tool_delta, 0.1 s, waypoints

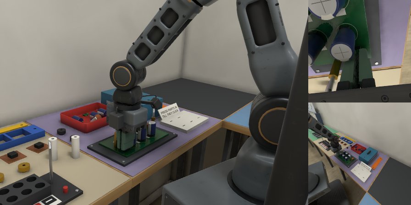R -52 338 661, 0 100 1, 80 1 -60, 4. Base. Camera 378, 2 32 95, 100 -7 0

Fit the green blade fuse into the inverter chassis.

R501500498500500499511 B500500500
